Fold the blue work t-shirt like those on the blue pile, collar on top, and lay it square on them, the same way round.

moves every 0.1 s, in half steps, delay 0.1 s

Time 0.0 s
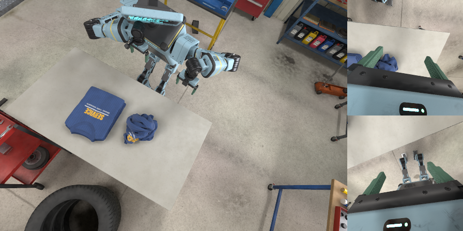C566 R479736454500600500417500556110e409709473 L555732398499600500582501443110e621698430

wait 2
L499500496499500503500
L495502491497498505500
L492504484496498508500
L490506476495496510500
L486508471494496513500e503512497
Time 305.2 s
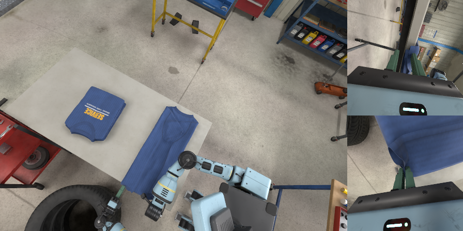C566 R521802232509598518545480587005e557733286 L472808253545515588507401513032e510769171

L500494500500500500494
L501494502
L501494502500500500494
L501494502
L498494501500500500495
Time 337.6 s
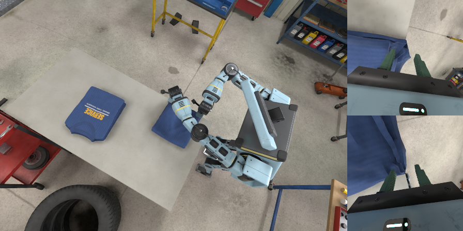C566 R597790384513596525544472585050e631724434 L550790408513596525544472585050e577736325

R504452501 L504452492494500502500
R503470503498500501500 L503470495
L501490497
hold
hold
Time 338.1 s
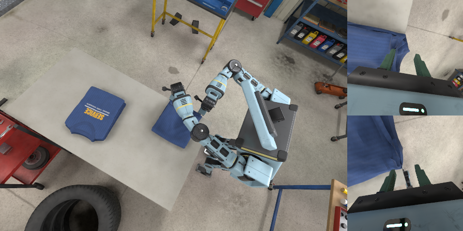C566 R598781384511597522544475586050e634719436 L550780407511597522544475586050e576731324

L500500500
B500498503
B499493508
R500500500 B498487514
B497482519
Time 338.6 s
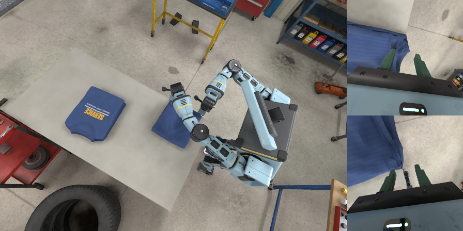C566 R597781384511597523543475587050e633719436 L550780406511597522543475587050e576731324

B497478524
B496474529
B496471533
B495468536
B495465539
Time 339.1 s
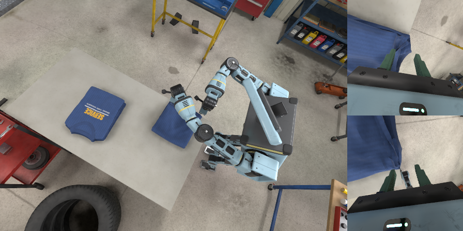C566 R599781386509597524533475591050e628719442 L549780403509597523534475591050e586731324

B495463541
B496463542
B496463542
B495463542
B495464540
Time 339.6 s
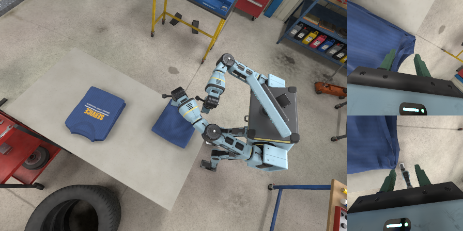C566 R600781389505597525521475595050e622719448 L549780398505597524521475595050e595731325

B495466538
B496468535
B496471532
B496475528
B497480523
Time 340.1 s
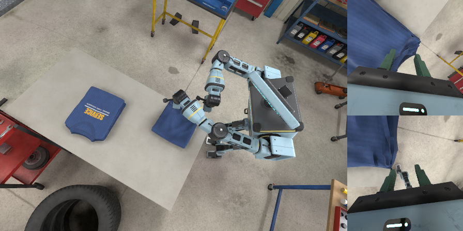C566 R602781392502597525507475597050e615719453 L549780394502597525507475597050e605731328

B498485517
B498489512
B499494507
B500497503
B500497504
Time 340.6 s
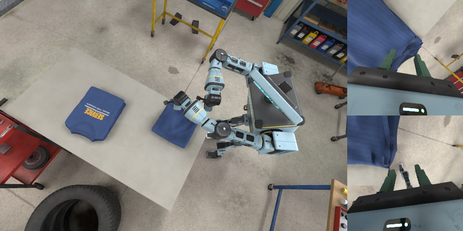C566 R602781393500597525501475597050e612719455 L549780392501597525502475597050e609731329

B500493509
B500487515
B501482519
B501479524
B501476528
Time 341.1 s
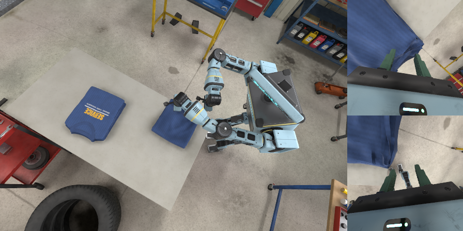C566 R601781393499597525498475597050e608719456 L549780391499597525498475597050e611731330

B501473532
B501470535
B501467538
B502465540
B502463542
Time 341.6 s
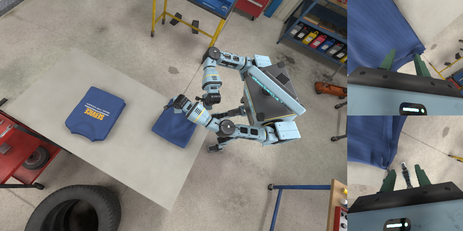C566 R599781395496597525486475596050e598719458 L547780386496597525486475596050e616731333

B502462544
B502462545
B503462545
B502462544
B502463543
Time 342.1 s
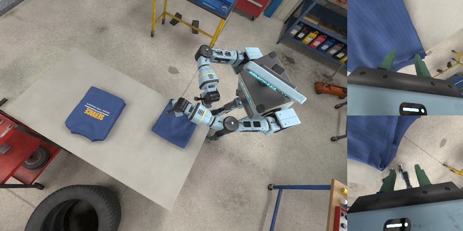C566 R595781397492597524470475592050e584719459 L546780380492597524471475592050e622731339

B502464541
B502466539
B501468537
B501471534
B501474531
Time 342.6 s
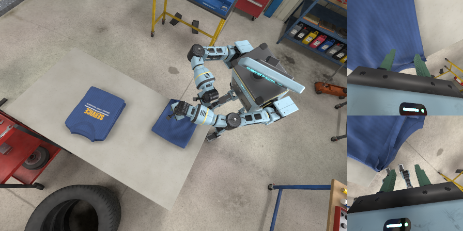C566 R591781399489597522456475586050e569719458 L545781373489597522456475586050e628731346

B501477526
B501481522
B501485517
B500489513
B500494508
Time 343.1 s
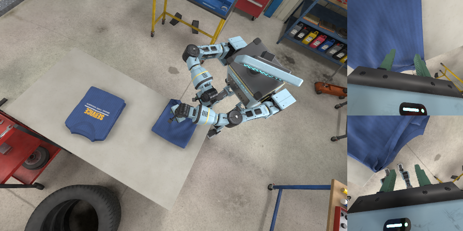C566 R589781399487597521449475582050e563719457 L545780370487597521449475582050e629731349

hold
B500497502
B500494505
B501490509
B501486513
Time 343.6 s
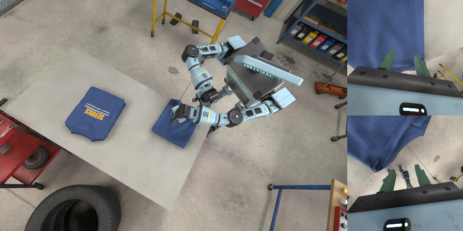C566 R589781399486597521447475581050e562719457 L546780369487597521447475581050e630731350

B501482516
B502478519
B502475522
B502472525
B503470527
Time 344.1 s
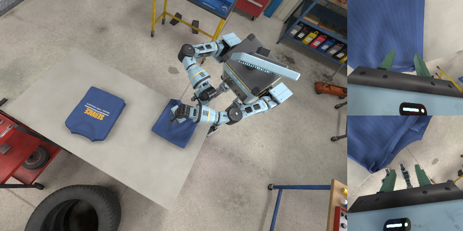C566 R585781401485597520442475578050e555719456 L544780369485597520442475578050e630731355

B503468529
B503466531
B503464533
B504462534
B504461534
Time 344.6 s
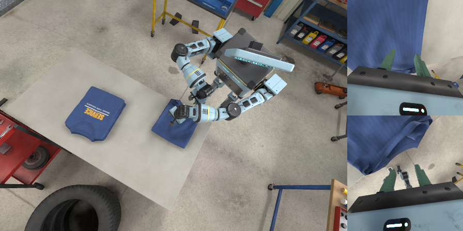C566 R580781404483597518434475571050e543719455 L542780367483597518434475571050e628731363

B504461534
B504461535
B504462535
B503463534
B503464532
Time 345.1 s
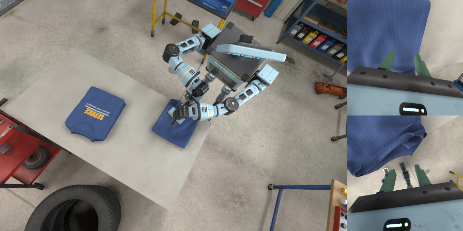C566 R572781406481597516425475561050e529719452 L539780364481597516425475562050e626731372

B503465531
B503467529
B503470527
B503473525
B502476522
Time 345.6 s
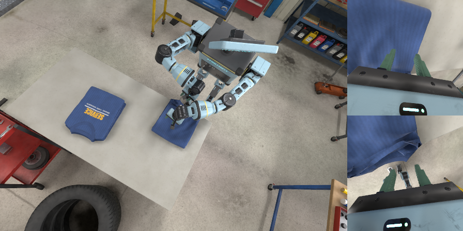C566 R565781407479597514419475553050e517719448 L537780362479597514419475553050e622731379

B501479519
B501482516
B501486513
B501490509
B501494505
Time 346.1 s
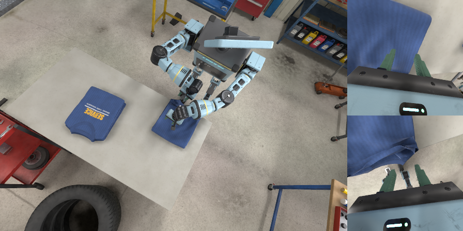C566 R561781407478597512415475547050e510719445 L537780361478597512415475547050e620731383

hold
hold
R500500500500502500500 L504500501500502500500
R496504499496514499500 L519502506496514499500
R491506499491528497503 L535506511491526497503
